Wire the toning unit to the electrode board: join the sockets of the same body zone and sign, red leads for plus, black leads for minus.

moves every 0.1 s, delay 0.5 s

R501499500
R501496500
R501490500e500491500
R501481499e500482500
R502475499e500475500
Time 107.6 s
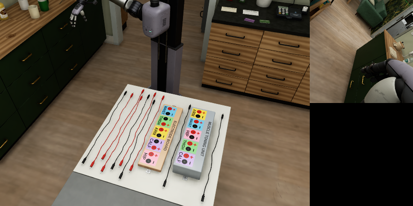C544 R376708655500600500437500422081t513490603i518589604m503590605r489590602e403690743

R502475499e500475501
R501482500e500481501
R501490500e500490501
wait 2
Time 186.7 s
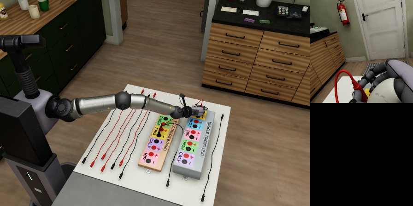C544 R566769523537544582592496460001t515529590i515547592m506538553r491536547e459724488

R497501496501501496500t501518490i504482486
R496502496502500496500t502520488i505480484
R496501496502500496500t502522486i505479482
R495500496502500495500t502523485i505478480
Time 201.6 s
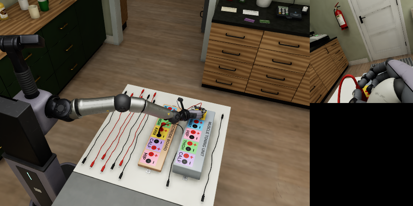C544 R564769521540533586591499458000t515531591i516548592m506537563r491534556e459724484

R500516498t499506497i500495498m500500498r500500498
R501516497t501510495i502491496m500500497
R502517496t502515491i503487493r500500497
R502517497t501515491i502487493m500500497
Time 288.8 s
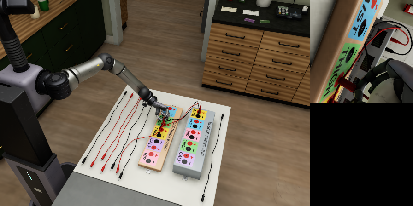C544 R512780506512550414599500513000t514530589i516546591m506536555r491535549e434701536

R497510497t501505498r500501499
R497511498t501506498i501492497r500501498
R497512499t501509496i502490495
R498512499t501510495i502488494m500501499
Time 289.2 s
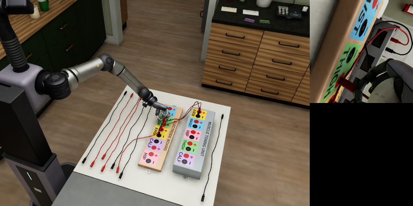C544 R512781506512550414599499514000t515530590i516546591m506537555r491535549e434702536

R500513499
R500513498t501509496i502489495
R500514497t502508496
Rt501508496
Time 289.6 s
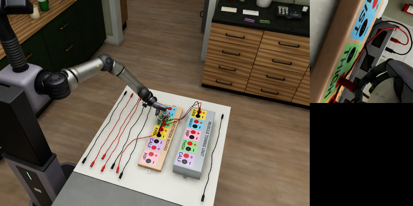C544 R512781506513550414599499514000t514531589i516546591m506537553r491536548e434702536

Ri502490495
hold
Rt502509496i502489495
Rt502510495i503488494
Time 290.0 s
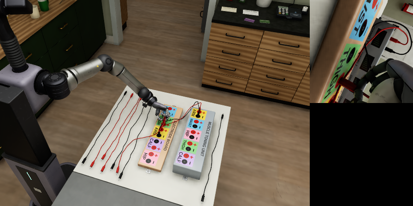C544 R512781506513550414599498513000t514531589i516546591m506538553r491536547e434703535

Rt502511494i503487493
R499514497
R499514498
R498514499
hold
R497514499
R496514498
R496514497
R497515495
R499515494
R501515495
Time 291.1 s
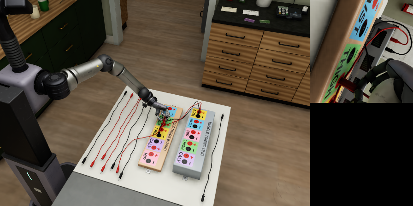C544 R512781506513550414599498514000t514531589i516546590m506538553r491536547e434703535

R502515496
R502515498t502512494i503486493
R501515499t502513493i503485492
R500515500
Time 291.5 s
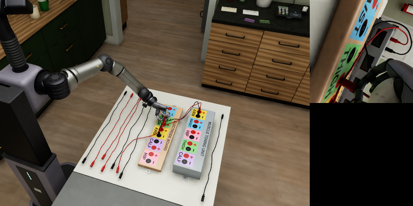C544 R512781506513550414599498514000t514531589i516547590m506538553r491536547e434702536

hold
R499515499
R499515498t502512494i503487493
hold
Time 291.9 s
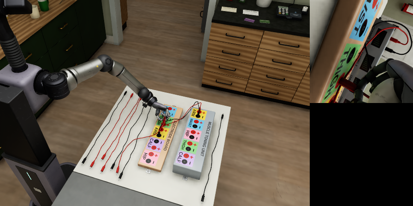C544 R512781506513550414599498514000t514531589i516546590m506538553r491536547e434703535

Rt502511495i503487494
Ri503488494
hold
R499515498t502510495i502488494
R499513498t502509496i502489495
R499504499500500501500
R499495500500500500500t501507497i501492496
R499493500t500502499i500497499
Rt500499500i500501500
R499493499t500498500i500503500
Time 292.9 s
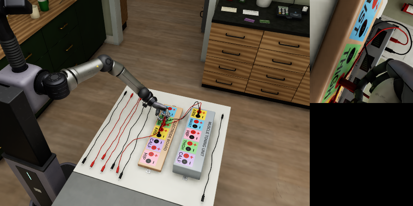C544 R512781506513550414599498514000t514531589i516546590m506538553r491536547e434703535

Rt500496500i500505500
Rt500494500i499507500m500499503r500499503
Ri499506501m500500505r500498505
Rt500497501m500500505r500498506
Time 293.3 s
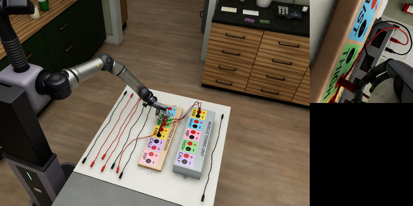C544 R512780506512550415599499513000t514531590i516546591m506538553r491536547e433701536

Ri499502501m500500505
Rm500499504r500500503
R498500499500500502500i500501500m500499504r500500502
hold
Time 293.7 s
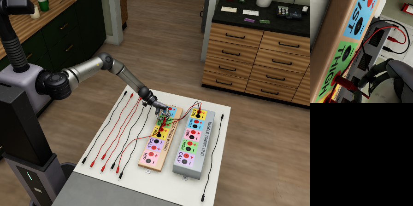C544 R512779506513550414599498514004t514527589i516550591m506538553r491536548e433700537

hold
Rr500500501
hold
hold
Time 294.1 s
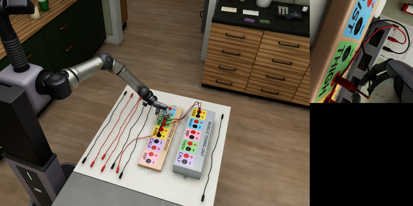C544 R512779506513550414599498514009t514524590i514554592m506537560r492534554e433700537

R498499499
R498500499t500504500i500496500
Rt500505500i500495500
Ri500495500
Ri500495500
Ri500497500
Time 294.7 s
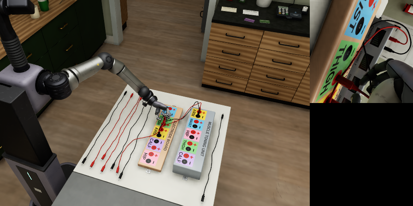C544 R512779506512550414599500513009t514524590i515555592m506537562r491534556e433700536

Rt500501500
hold
Rt501503498i501495497r500500499
Rt501508495i502490494m500500498r500500497
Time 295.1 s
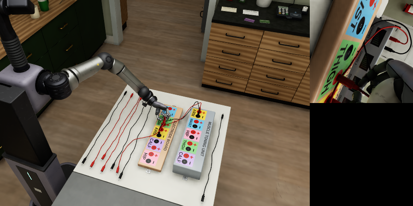C544 R512779505512550414599500513002t514528591i515550592m506537562r491534556e433700536

R499501500t502513492i503486491m500500497
R498502500t501510494i502488493
R498504500t501508496i502490495m500500497r500500498e502503498
R498506499r500500498e503503497
R498507499t501506497i501491495m500500497r500500498
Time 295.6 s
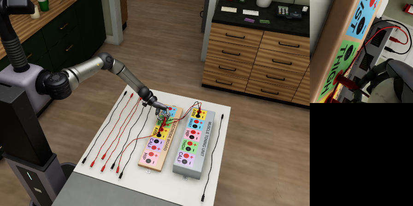C544 R512779505512550414599500514000t515530590i515547592m506537562r491534556e433700536

R498508499t501504498i501493496r500500498
R498509499t502503500i500494497m500500497r500500498
R498510499t501502500i498495497r500501498
R498509499m500501498
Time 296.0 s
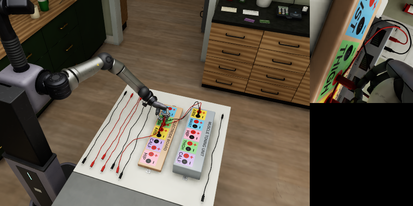C544 R512779505512550414599500514000t515532589i516546591m506537559r492534552e433700536

R498511498t501501500i501496499m500501500r500501499
R497512498500500501500
R497513498t501502499i501495498
R497514499t501503499i501494498
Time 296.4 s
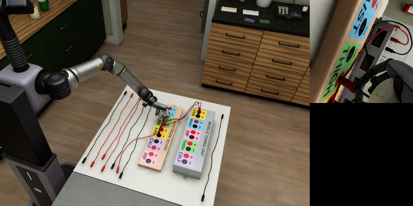C544 R512780505512550414599499514000t514531589i516546592m506537556r492534550e434701536

Rt501504498i501493497m500500499
R498515500t501507497i502490496r500501499
R499516500t501508496i502489495
R499516499t501509496i502488495m500500499
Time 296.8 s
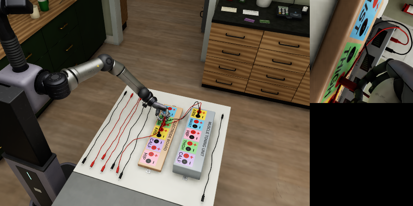C544 R512781505513550414599499514000t514531589i516546591m506538554r491535548e434702535

R499517498
hold
Rt502508496i502489495
hold
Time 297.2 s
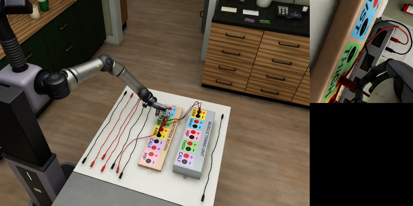C544 R512781505513549414599498514000t514532589i516547591m506538554r491536548e434702535

Ri502490496
Ri502489495
Ri502488495
R499517498t501509496
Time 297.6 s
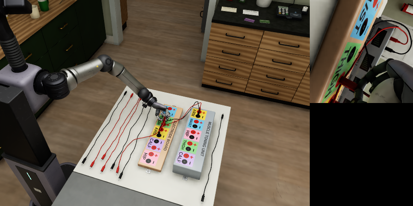C544 R512781505513550414599498514000t514532589i516547591m506538553r491536547e434703535

R500517497
R501517497
R502517496
R502517497
R502517498
R501517500
R499517501t502509496i502490496
R498517501
R496517499t502508496i502491496
R496517498t502507497
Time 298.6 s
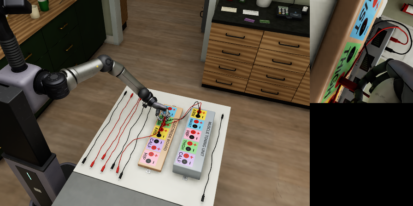C544 R512781505513550414599498514000t514531589i516546591m506538553r491536547e435703535

R496517496i502492497
R498517495i502491497
R499517495t502508497i502489496
R499518497t501510495i500488495
